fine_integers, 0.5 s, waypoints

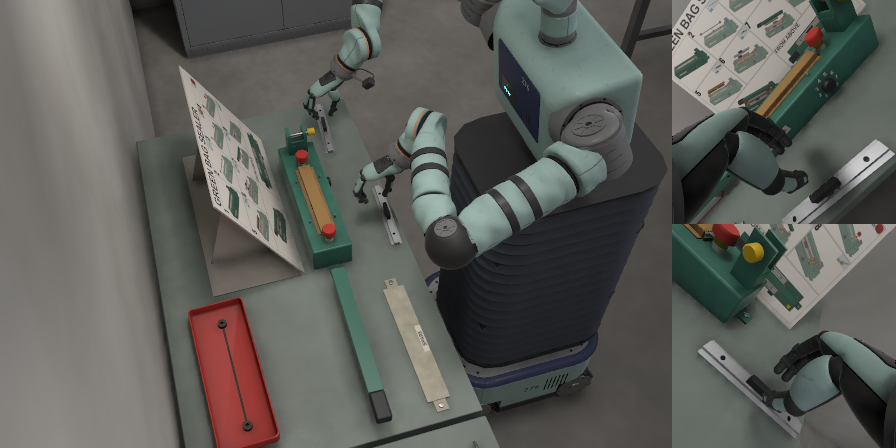R 437 -309 52, 0 0 -100, 100 -8 0, 22, tips 13 22 104, 18 56 105, 3 57 105. L 405 -2 74, 1 0 -100, -100 5 -1, 32, tips 13 -17 104, 17 -62 105, 3 -62 105. Base. Camera 744 1012 1245, -16 -63 -76, -96 27 -3
43686,-30850,5197,-23066,-21304,-52,2187,1268,2197,10411,1777,5623,10517,342,5664,10522,40490,-236,7369,-21641,22682,-111,3229,1255,-1696,10440,1730,-6197,10514,311,-6172,10488,0,0,0

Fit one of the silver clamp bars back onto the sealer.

43689,-30874,5179,-23064,-21304,-51,2208,1283,2179,10413,1756,5692,10514,341,5655,10525,37781,431,5205,-21577,22816,19,3280,1268,-1697,10446,1727,-6204,10512,314,-6179,10484,3,-2,0
